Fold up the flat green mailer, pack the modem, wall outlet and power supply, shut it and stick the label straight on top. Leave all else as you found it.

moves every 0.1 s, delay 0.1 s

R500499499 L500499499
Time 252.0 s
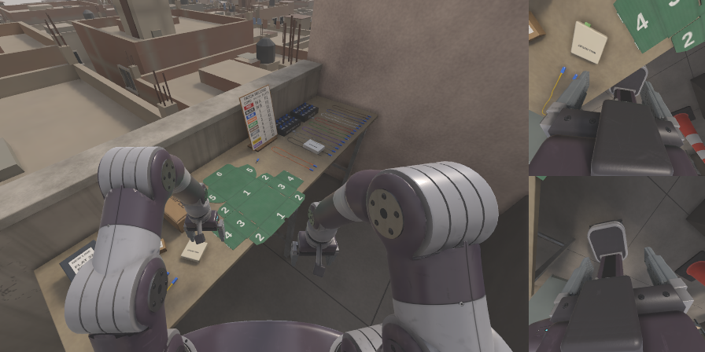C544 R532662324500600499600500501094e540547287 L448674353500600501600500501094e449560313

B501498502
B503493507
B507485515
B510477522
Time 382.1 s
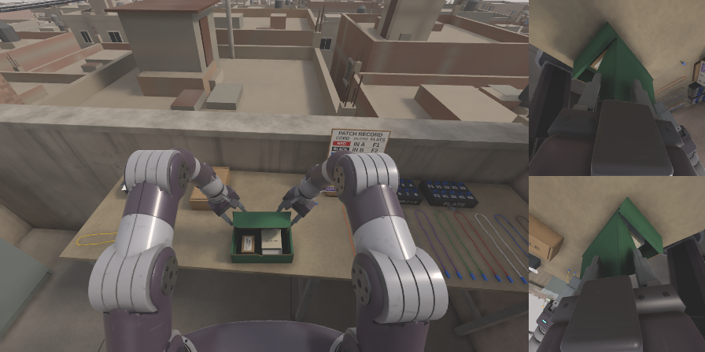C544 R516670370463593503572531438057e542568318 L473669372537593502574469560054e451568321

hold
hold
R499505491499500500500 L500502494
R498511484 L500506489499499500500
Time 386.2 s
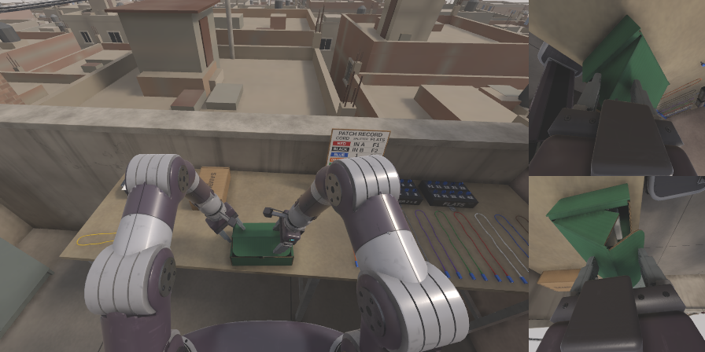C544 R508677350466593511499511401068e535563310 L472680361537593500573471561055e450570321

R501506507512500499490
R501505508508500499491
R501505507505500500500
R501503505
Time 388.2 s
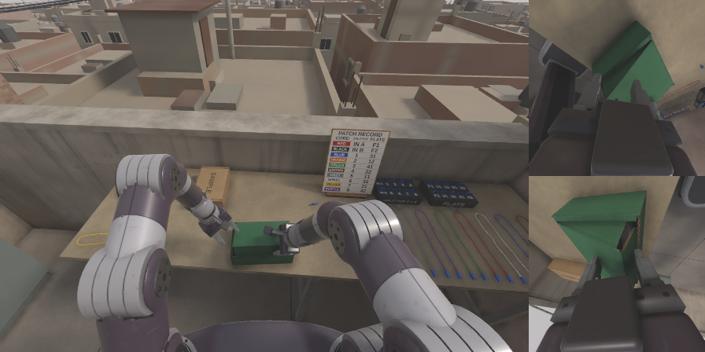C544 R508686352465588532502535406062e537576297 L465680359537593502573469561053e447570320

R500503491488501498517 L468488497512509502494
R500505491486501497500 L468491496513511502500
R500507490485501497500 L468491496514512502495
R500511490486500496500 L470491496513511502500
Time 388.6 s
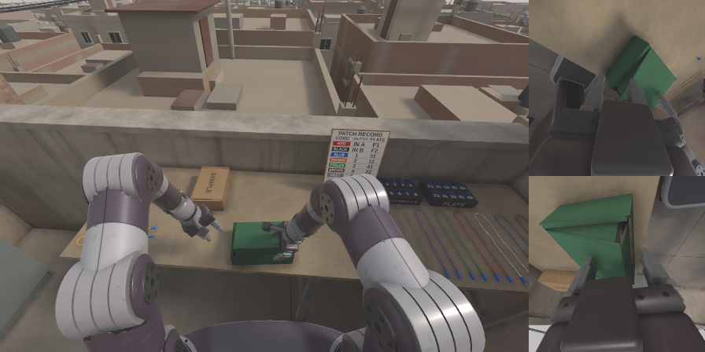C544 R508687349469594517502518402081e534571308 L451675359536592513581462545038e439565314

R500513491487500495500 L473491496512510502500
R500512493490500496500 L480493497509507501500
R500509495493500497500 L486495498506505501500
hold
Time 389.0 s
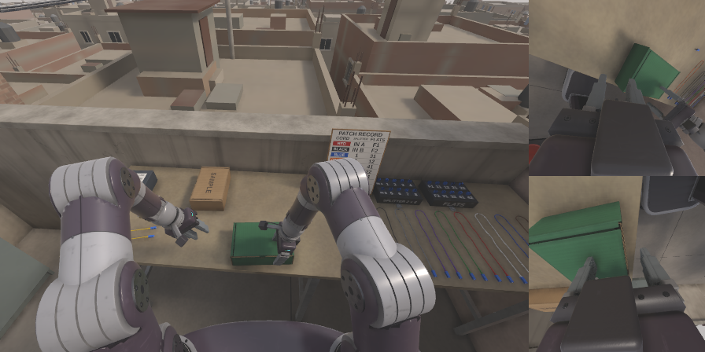C544 R508692347475597502502502400081e531572318 L441672357537590523586457528038e433563308

L499498499501501501497
L501499499500500500497
hold
hold
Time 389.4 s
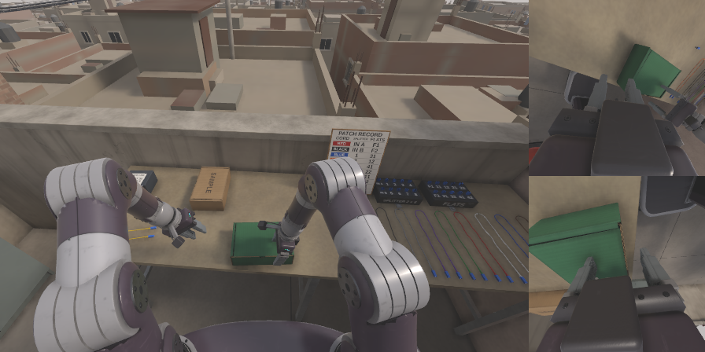C544 R508692347476597501502501400081e530572320 L440672357537590523586457526035e432563307

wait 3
L501499499
hold
hold
R500502497 L500498501500498502500
R500503497 L498497504500496505500
L495496506499493508500
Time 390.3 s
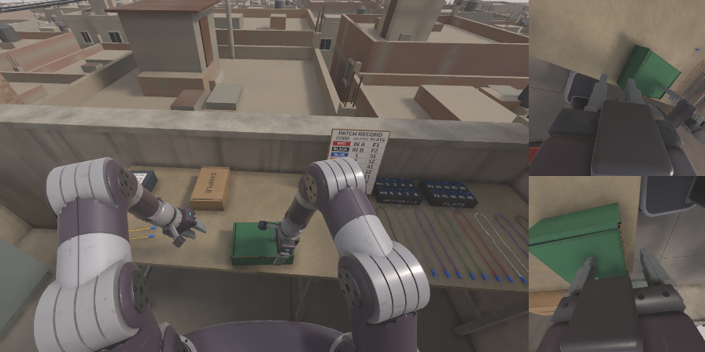C544 R508692347476597501502502400081e530572320 L440672358535591524587459528035e433563307

R500502497 L492495508498490510500
R500496497 L491494510497487512500
R501490497498500500495 L491493511498487513500
R502486501 L493493509499489511500
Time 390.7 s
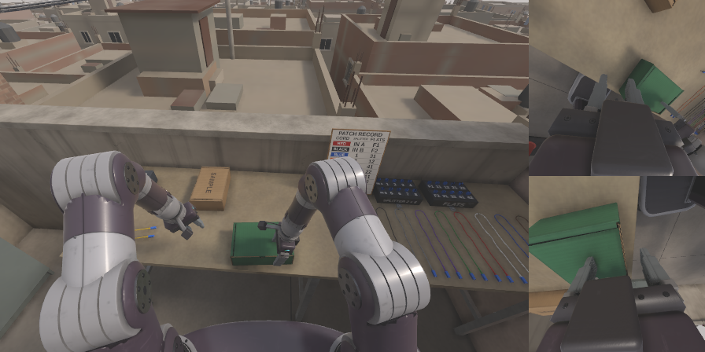C544 R508691346476597500502501400077e530572319 L436670362517595525586473543035e436559307

R503485503499500499495 L495494507499491509500
R503485505500500499500 L495496505499492508500
R504486507500500498466 L494496506500492508500
R510488520500500495500 L491496510505490506500
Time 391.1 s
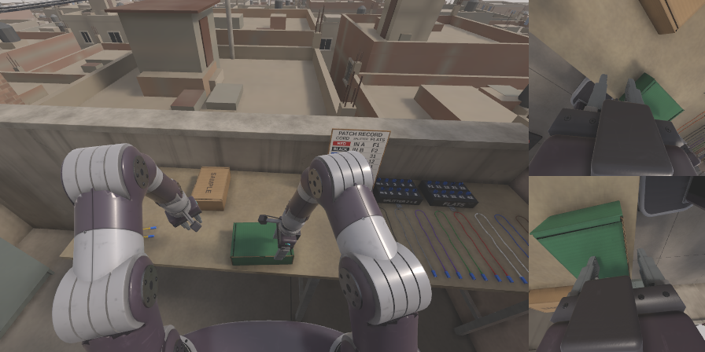C544 R509685348478597500502500400057e531567318 L434668365501597525583485554035e440557309

R517490532500501491470 L488497514510489504500
R519492536500501490500 L486499517514489502500
R516493532501500491488 L486499518516490500500
R512495524501500493500 L486499517517490499500
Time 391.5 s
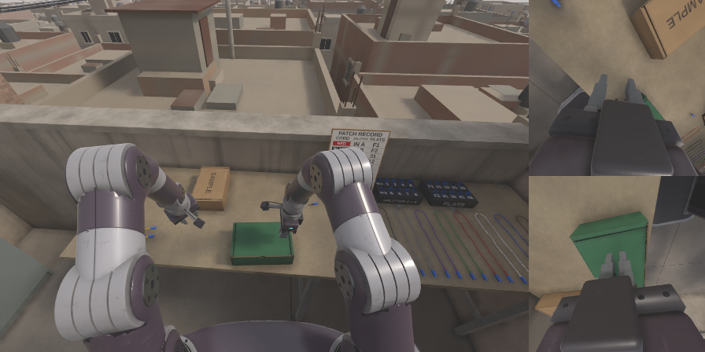C544 R515682361489599499501499400000e531567321 L429667372492592539575480563035e441557310

R509496515501500495500e499505505 L484499515517490499500e494510500
R505497507 L484499514516492497500e491512500
L487499514515494493500e486510503
L491500512513498488500e480510507
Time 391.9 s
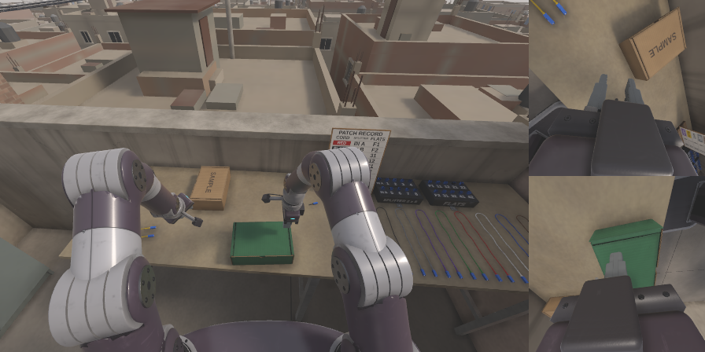C544 R518679367495600500502500400000e532568323 L422666379490581558565462565035e438560310

L493501510512500484500
L494502508511501483500
L494501508510502483500
L494500508510502483500
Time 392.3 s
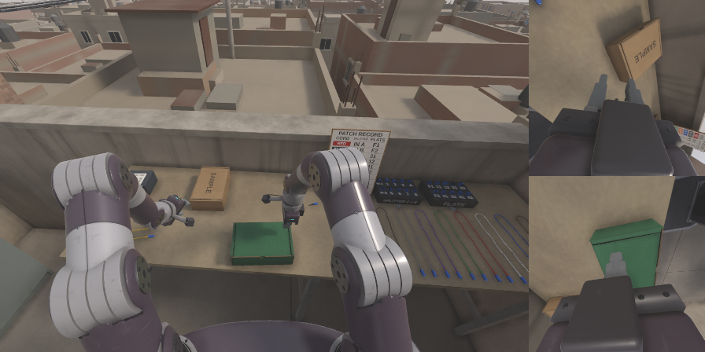C544 R518680367495600500502500400000e532569323 L419668383506571570554438557035e429565313

L494500508510502483500
L494500508510501484500
L493500508510501484500
L493499508511502484500
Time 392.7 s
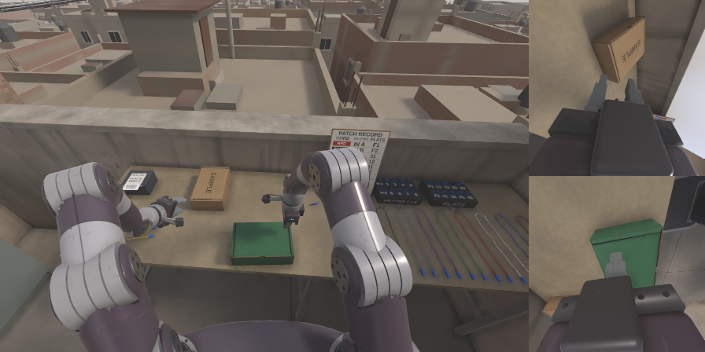C544 R518680367495600500502500400000e532569323 L417668387524557579538420546035e419572315

L493499507511502483500
L493499507510501483500
L493498507510501484500
L493498507510501485500
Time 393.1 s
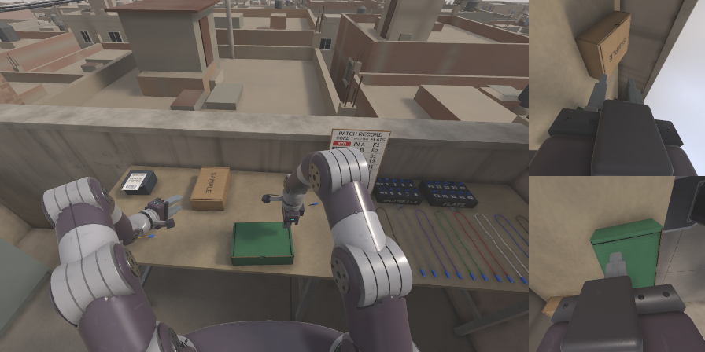C544 R518680367495600500502500400000e532569323 L413668391538537585517407533035e410583317

L493498506509501486500
L495499504507501490500
L497499502505500493500
hold
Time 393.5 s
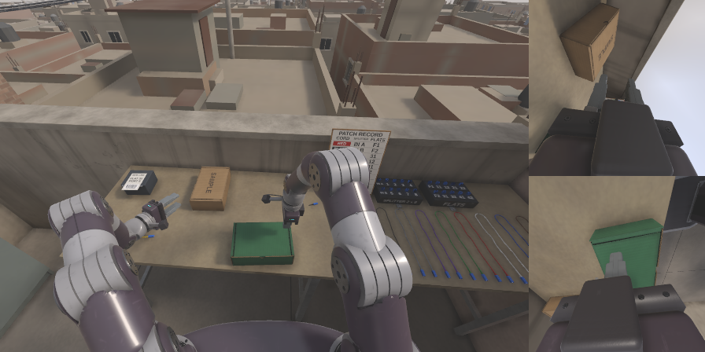C544 R518680367495600500502500400000e532569323 L411668393545520587501402522035e404595318

L501498500501500499500
hold
hold
hold
B501505500
